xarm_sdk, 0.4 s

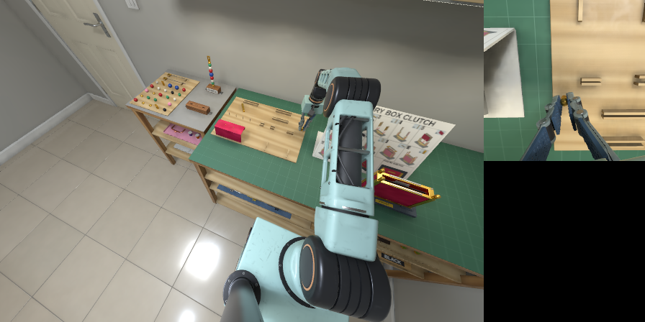R 692 107 54, 1 0 -100, -27 96 0, 13. Base. Camera -18 163 720, 47 21 -85, 40 -91 0
arm.set_servo_cartesian([692.1, 106.5, 53.6, 179.9, 0.4, -164.3])
arm.set_gripper_position(79)
base.move(0.0, 0.0, 0.0)

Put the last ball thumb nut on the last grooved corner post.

arm.set_servo_cartesian([691.0, 106.0, 161.2, 179.9, 0.2, -164.3])
arm.set_gripper_position(2)
base.move(0.0, 0.1, 0.0)
